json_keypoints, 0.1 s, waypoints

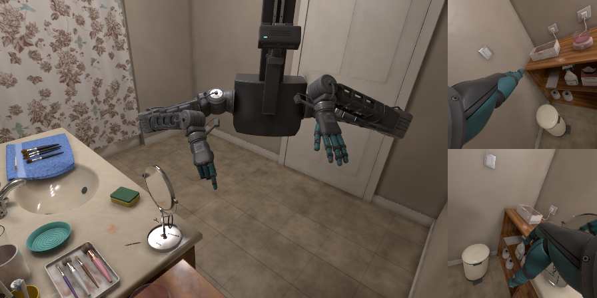R 535 -194 158, 10 33 -94, 97 16 16, 54, tips 15 1 126, 14 96 126, 7 44 75, -10 40 66. L 496 151 260, 11 2 -99, -98 -15 -11, 30, tips 56 -104 75, 27 -144 97, 4 -153 102, -17 -145 97. Base. Camera 1278 -97 690, -87 -8 -48, -10 99 2
{"right": {"points": [523.5, -234.1, 270.0, 499.3, -199.9, 151.5, 571.6, -188.0, 163.5], "thumb": [14.8, 0.7, 125.9], "index": [13.8, 96.0, 126.1], "middle": [6.7, 43.8, 74.6], "ring": [-9.9, 40.4, 65.9]}, "left": {"points": [483.3, 148.7, 378.8, 471.7, 146.9, 256.9, 520.6, 154.3, 262.2], "thumb": [55.6, -103.7, 74.6], "index": [26.7, -143.5, 96.8], "middle": [4.3, -153.5, 101.6], "ring": [-17.4, -144.8, 97.5]}, "base": [0.0, 0.0, 0.000]}

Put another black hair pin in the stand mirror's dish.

{"right": {"points": [523.8, -234.0, 270.1, 492.3, -201.0, 150.5, 579.2, -186.7, 164.9], "thumb": [14.7, -8.9, 124.4], "index": [14.8, 103.0, 124.9], "ring": [-9.9, 40.4, 65.5]}, "left": {"points": [483.4, 148.5, 379.0, 471.7, 146.8, 257.0, 520.5, 153.8, 262.3], "thumb": [56.5, -103.5, 74.0], "index": [26.4, -143.1, 97.0], "middle": [4.4, -153.8, 101.2], "ring": [-17.5, -145.0, 97.0]}, "base": [0.2, 0.1, 0.000]}
